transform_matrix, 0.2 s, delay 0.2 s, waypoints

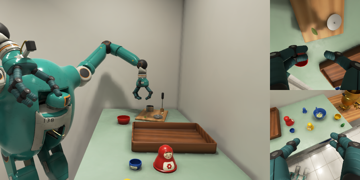R 466 -249 304, 68 18 -71, 25 -97 -1, 78, tips 0 -48 145, 12 47 147, -12 47 147. L 322 532 141, 8 -5 -100, 100 2 8, 37, tips 0 30 130, 12 -24 131, -12 -24 131. Base. Camera 944 -537 404, -53 83 -16, 84 54 2
right matrix: 0.687 0.254 0.681 0.466 0.176 -0.967 0.184 -0.249 0.705 -0.007 -0.709 0.304; gripper: 0.078; thumb: 0.000 -0.048 0.145; index: 0.012 0.047 0.147; middle: -0.012 0.047 0.147
left matrix: -0.017 0.996 0.083 0.322 0.999 0.021 -0.047 0.532 -0.049 0.082 -0.995 0.141; gripper: 0.037; thumb: 0.000 0.030 0.130; index: 0.012 -0.024 0.131; middle: -0.012 -0.024 0.131
base: 0.000 0.000 0.000

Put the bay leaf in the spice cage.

right matrix: 0.688 0.258 0.679 0.466 0.178 -0.966 0.186 -0.249 0.704 -0.007 -0.710 0.304; gripper: 0.080; thumb: 0.000 -0.049 0.145; index: 0.012 0.048 0.147; middle: -0.012 0.048 0.147
left matrix: -0.607 0.795 0.006 0.324 0.795 0.607 -0.010 0.553 -0.012 -0.001 -1.000 0.084; gripper: 0.031; thumb: 0.000 0.024 0.129; index: 0.012 -0.023 0.130; middle: -0.012 -0.023 0.130
